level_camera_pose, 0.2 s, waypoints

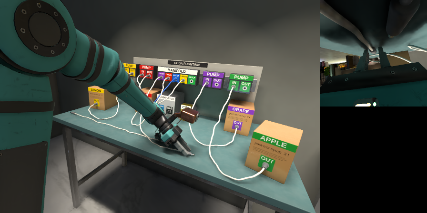R 141 401 612, 70 63 -34, 44 0 90, 26. Base. Camera 1198, 2 31 95, 100 -6 0
R535600403570563466544500590026 B500500500

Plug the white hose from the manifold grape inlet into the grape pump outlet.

R535600403570563466544500590000
